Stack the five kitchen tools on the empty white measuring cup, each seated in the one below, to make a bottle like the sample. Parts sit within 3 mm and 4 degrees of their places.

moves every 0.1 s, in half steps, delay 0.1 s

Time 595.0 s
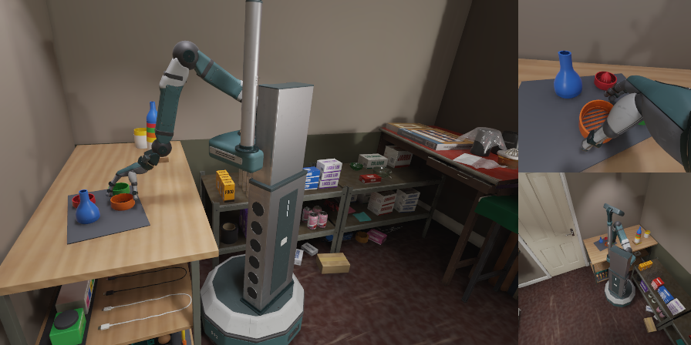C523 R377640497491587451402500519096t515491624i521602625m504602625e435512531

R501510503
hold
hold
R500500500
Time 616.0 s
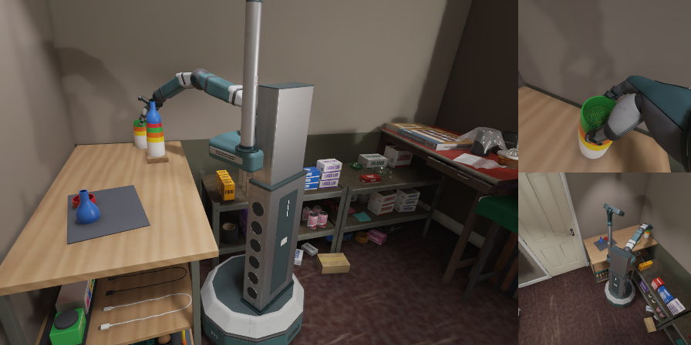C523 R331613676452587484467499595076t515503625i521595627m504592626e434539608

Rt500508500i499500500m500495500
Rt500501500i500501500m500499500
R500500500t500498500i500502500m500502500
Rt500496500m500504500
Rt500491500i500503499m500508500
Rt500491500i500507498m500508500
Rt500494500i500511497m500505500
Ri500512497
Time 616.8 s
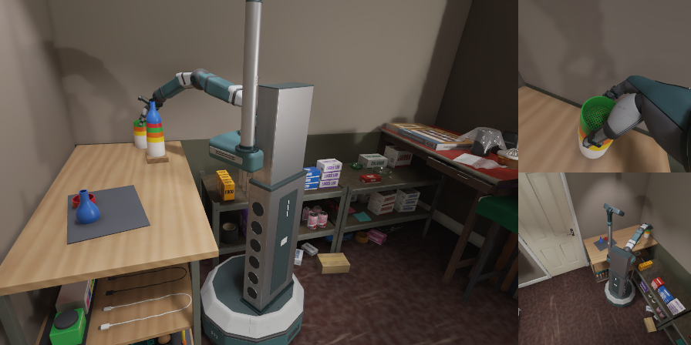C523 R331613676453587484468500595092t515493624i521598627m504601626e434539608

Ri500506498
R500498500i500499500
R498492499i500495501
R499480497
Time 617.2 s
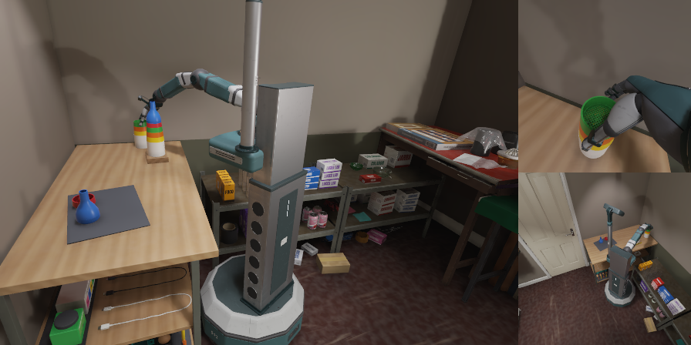C523 R331613676453587484468500595095t515492624i521603625m504601626e434539608

R496464488500498500500
R491446475500496500500
R482440454500494500500
R472446429500490500500
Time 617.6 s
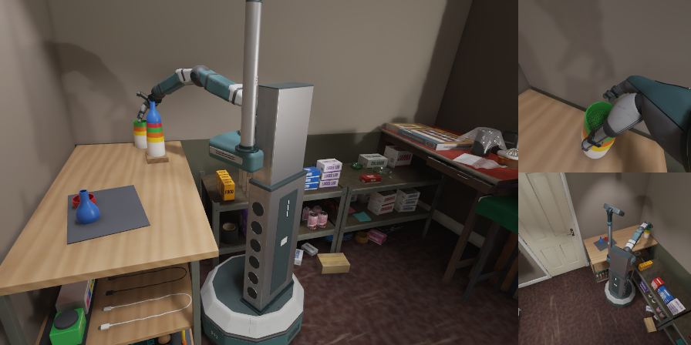C523 R329605674453587483466500594092t515492624i521597627m504601626e434534606

R469460410498488499500
R468474401498486499500
R467486397500484500500
R471494394500484500500
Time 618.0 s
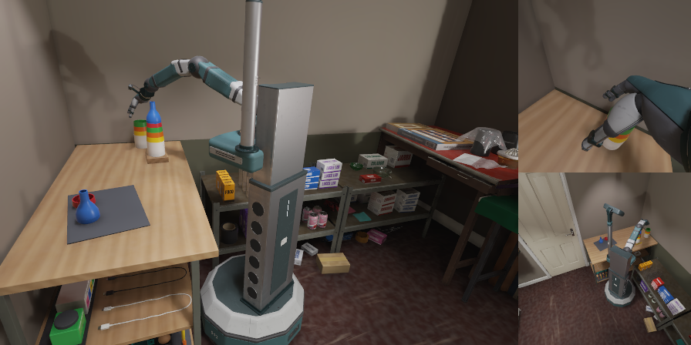C523 R323596655454586479458500591092t515492624i521597627m504601626e434524598

R473498393500484500500
R478502392500484500500
R480508391498484499500
R482510392498484499500
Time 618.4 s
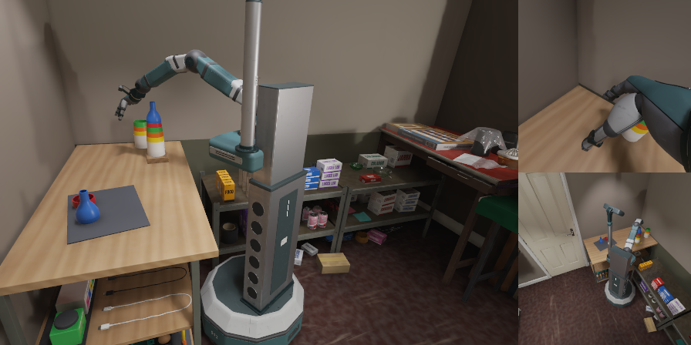C523 R318596629457586474446499584092t515492624i521597627m504601626e432517586

R487512392500484500500
R491514391500484500500
R494516390498484499500
R496518391498484499500
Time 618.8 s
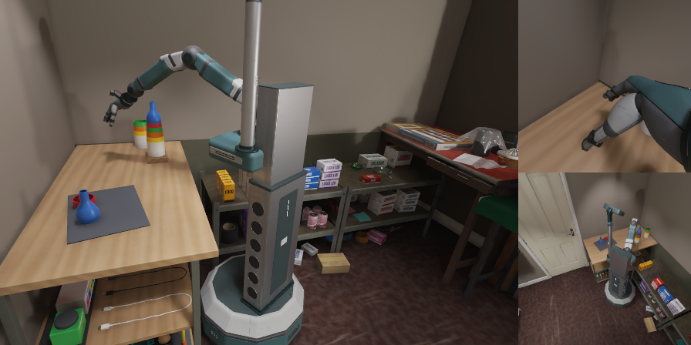C523 R315599609460587469438499578092t515492624i521597627m504601626e431514580

R498518392500484500500
R502520391500484500500
R506522391498484499500
R508522392500484500500
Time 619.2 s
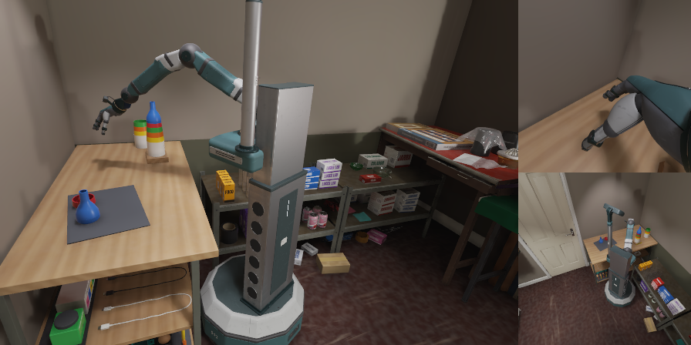C523 R316603585465587465429500570092t515492624i521597627m504601626e430512571

R512522393500484500500
R516524394500484500500
R518524395500484500500
R520526394498484499500
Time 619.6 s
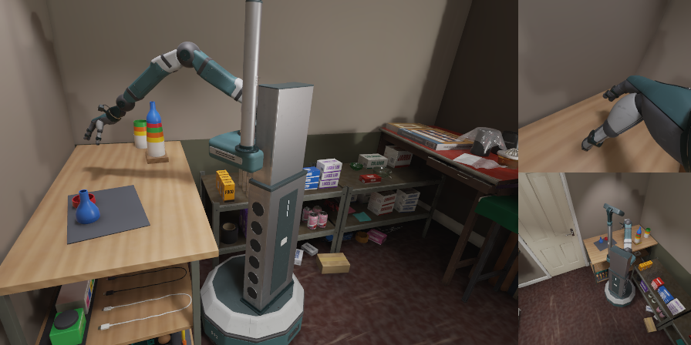C523 R318608562469587461421499561092t515492624i521597627m504601626e430511563

R524528395498484499500
R528528397500484500500
R529528398500482500500
R532530397500482500500
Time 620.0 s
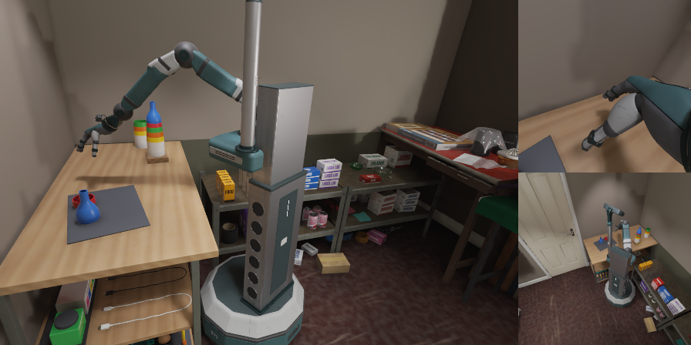C523 R325615537475587457413500549092t515492624i521597627m504601626e430512552

R533530399500484500500
R535530400498484499500
R539534401498484499500
R541536402500482500500
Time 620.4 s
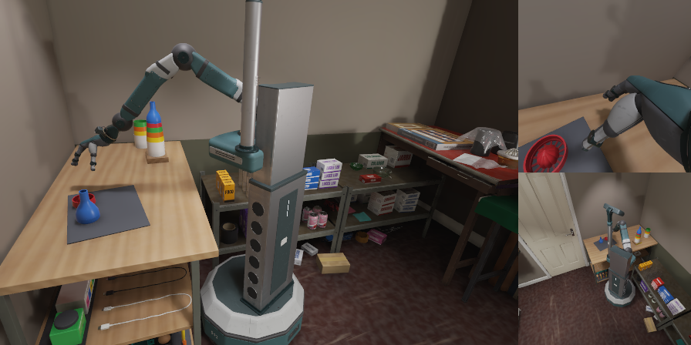C523 R332622516481587454408500538092t515492624i521597627m504601626e430514543

R539536412500484500500
R533536427500488500500
R525532447500490500500
R514524469
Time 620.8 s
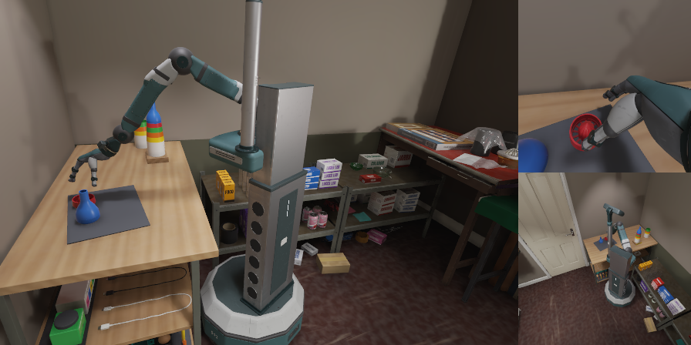C523 R340629500486587452404500528092t515492624i521597627m504601626e429517536

R506516485
hold
R501500498500500500500
hold
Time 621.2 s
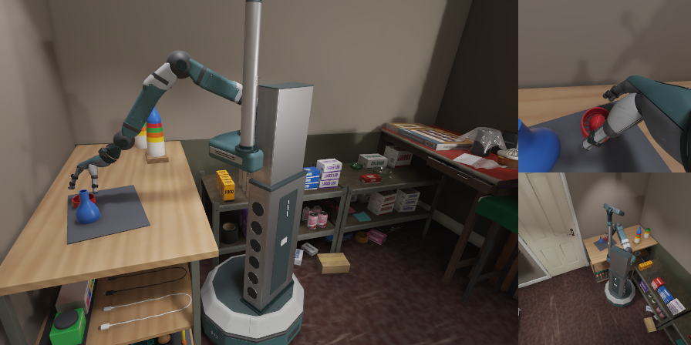C523 R341632496487587452403500526092t515492624i521597627m504601626e429519534

hold
hold
hold
R502498501
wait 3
R496512500t500504500i500502498m500497499
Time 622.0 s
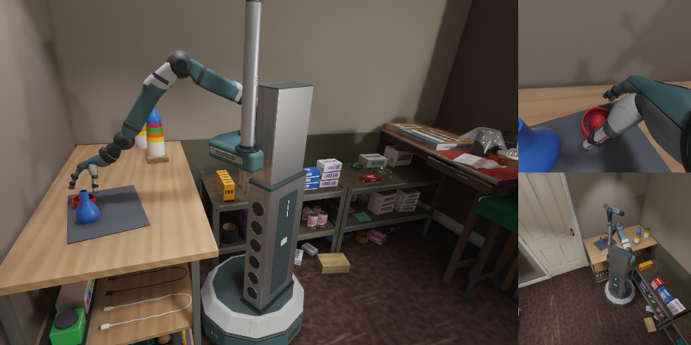C523 R342632496487587452403500526092t515492624i521597627m504601626e429519534

R492526499
R494542498
R498548499m500499500
R499538502
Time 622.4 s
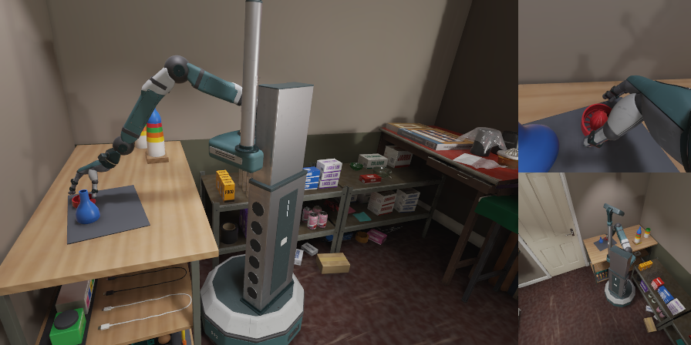C523 R340640495487587452403500526086t515496624i521595627m504598625e426526533

R499524502i501507498
R502512501t500505501i500506499m500498501
Rt500499500i500505498m500500501
Ri500501499m499500500
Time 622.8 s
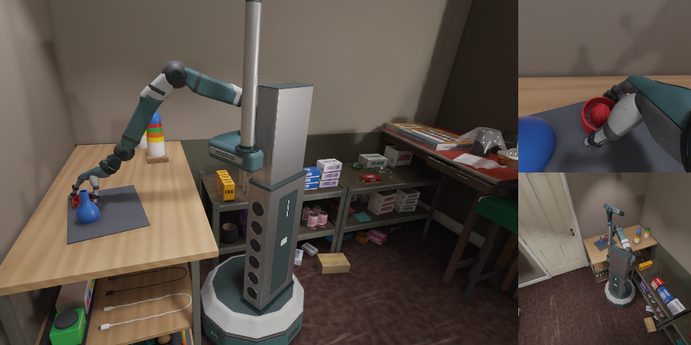C523 R341644495487587452403500526085t515498625i521599626m504597626e424528533

Rt500498500m500500499
Rt500504500i500496500m500496500
Rt501504500m500495500
Ri500496500m500495500
Rt500503500i500497500m500495500
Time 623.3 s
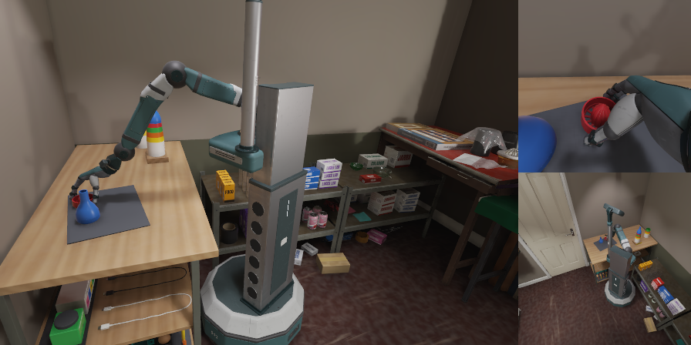C523 R341644495487587452403500526081t515499625i521596626m504595626e424528533

Rt500504500i500497500m500495500
Ri500497500m500495500
Rt500504500i500497500m500499500
Rt500498500i500497500
Ri500497500m500501500
Ri500497500
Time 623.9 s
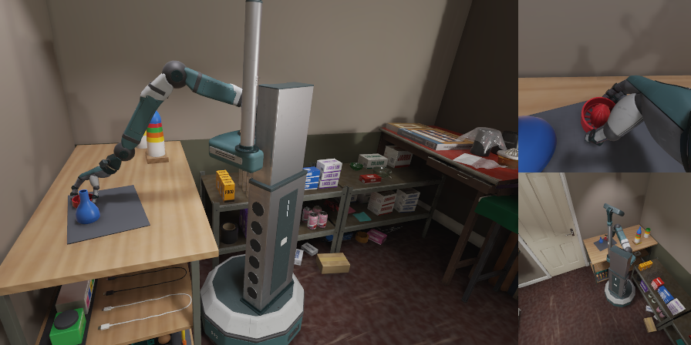C523 R340644495487587452403500526074t515502625i521590626m504590625e424528533

Ri500497500
Ri501497500
Rt500499500i501501500
Rt500506501i500498500m500498500
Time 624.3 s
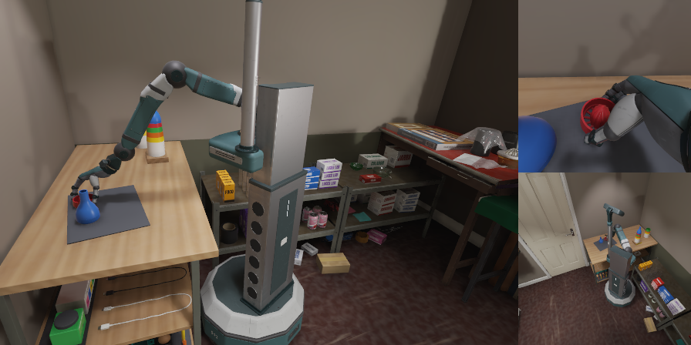C523 R340644495487587452403500526075t515500625i521588626m504591625e424528533

Rt500512501i500494500m500496500
Rt501517501i499490500m500494500
R499498502
R498488506t500515500i500490500m500495499
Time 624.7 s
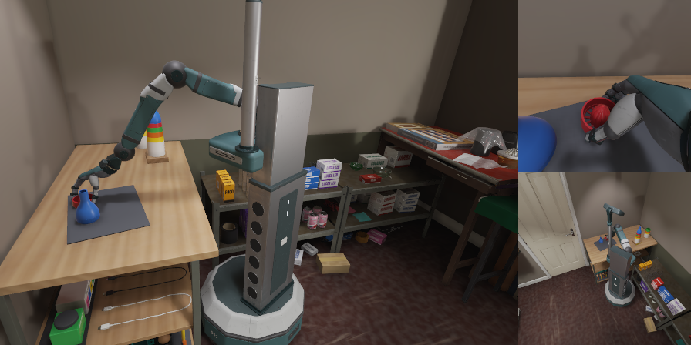C523 R341644495487587452403500526070t515503625i521588626m504589626e424528533

R494474515500502500500i500490500
R487462534500506500500
R479458554500510500500t501514500
R471454573500514500500
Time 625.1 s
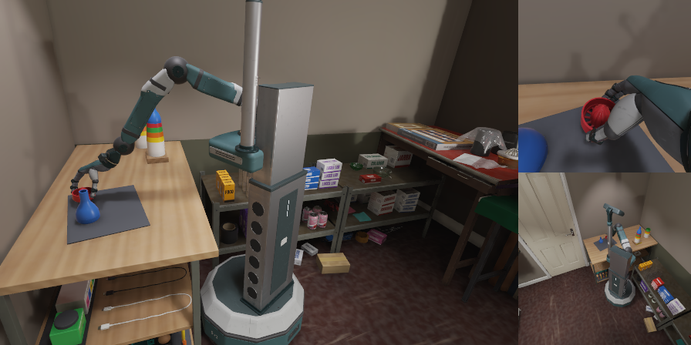C523 R338637501485587452404500529070t515503625i521587626m504589625e425524535

R465454583500516500500
R465456589500516500500
R463460593500516500500
R465460596500516500500
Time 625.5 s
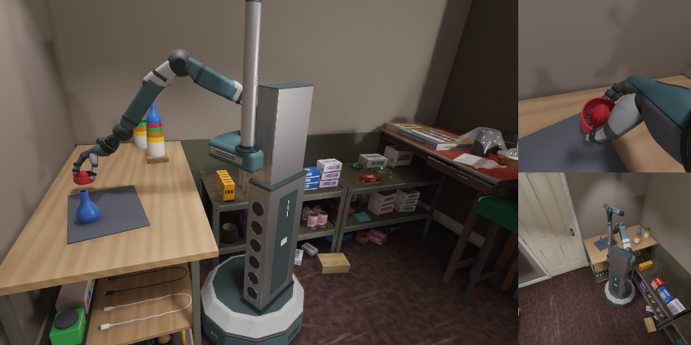C523 R331628519480586454408500540070t515503625i521587626m504589625e426519543

R468462597500516500500
R470464598500516500500
R470464598500516500500
R474466599500516500500
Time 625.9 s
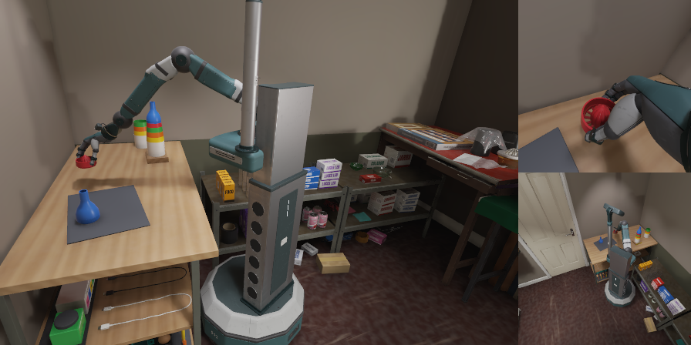C523 R322619542474586457415500553070t515503625i521587626m504589625e427515555

R478468601502516501500
R481470602502514501500
R481470602500516500500
R485470604500516500500
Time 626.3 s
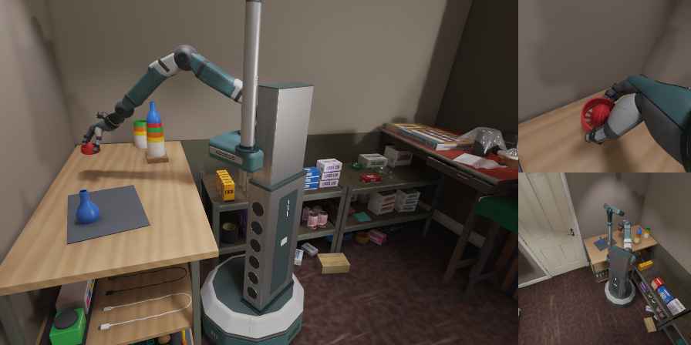C523 R317612564469586461422500562070t515503625i521587626m504589625e428514563

R487470604500516500500
R489472605500516500500
R492474607500514500500
R497474606502514501500
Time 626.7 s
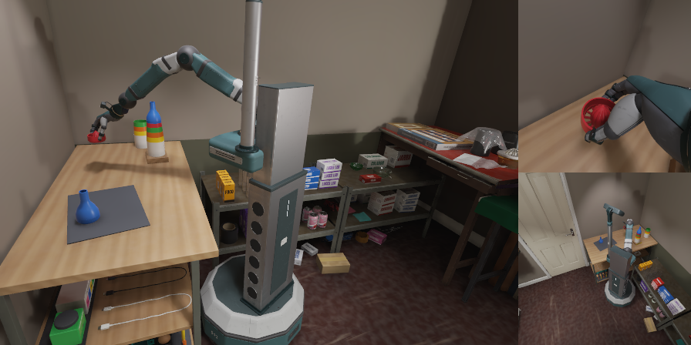C523 R315607584465587464429501570070t515503625i521587626m504589625e428515570

R501476606500516500500
R503478607500516500500
R505478607502516501500
R509478609502514501500
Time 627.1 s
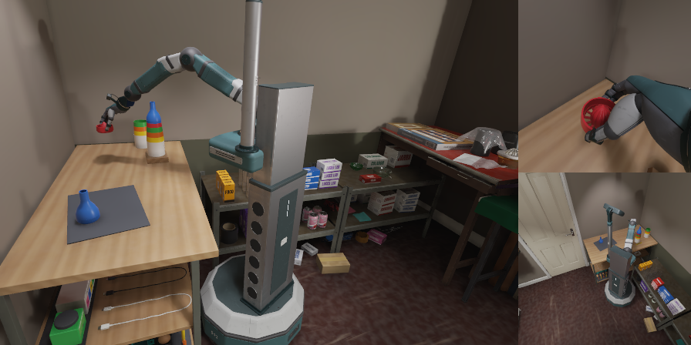C523 R314601607461587468437500578070t515503625i521587626m504589625e430516578

R511480608500516500500
R514482607500516500500
R518484606500514500500
R523486606502514501500
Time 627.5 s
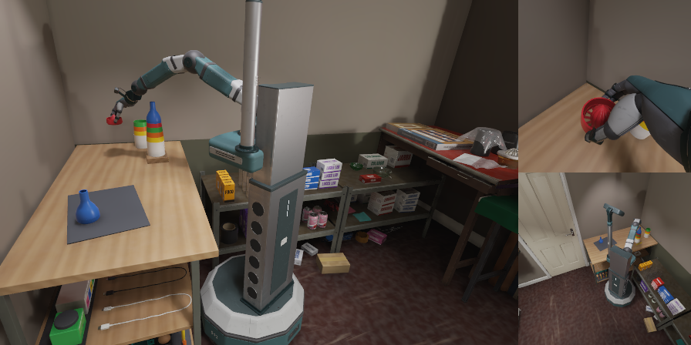C523 R317597633458587474448501585070t515503625i521587626m504589625e431520589

R525488605502514501500
R528490603500516500500
R531494602500516500500
R535500602500514500500
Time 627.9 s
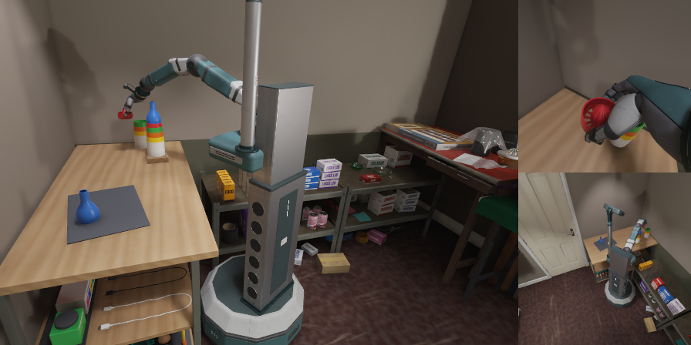C523 R322595653455587478457501590070t515503625i521587626m504589625e433523596

R538504601502514501500
R535510587502512501500
R530516566500510500500
R521518540500506500500
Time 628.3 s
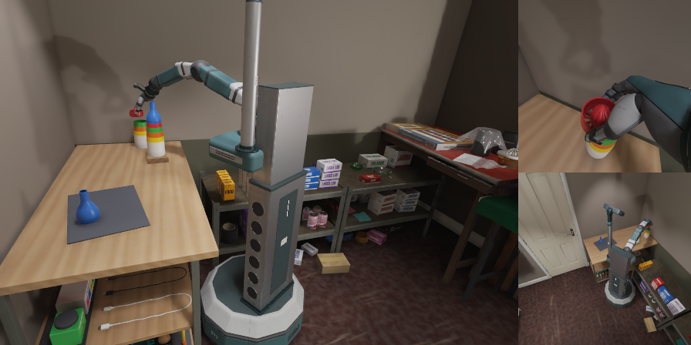C523 R329597672453587483465500594070t515503625i521587626m504589625e435530604

R511516521
R505510509500502500500
hold
hold
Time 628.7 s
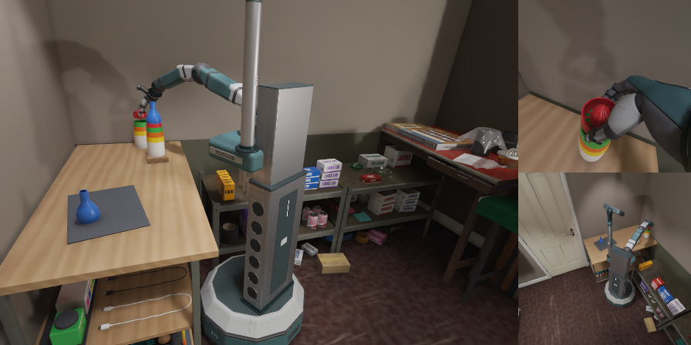C523 R331600677453587484468501595070t515503625i521587626m504589625e435533607

hold
R499508502502500501500
R497518501
R498524499
R500522500
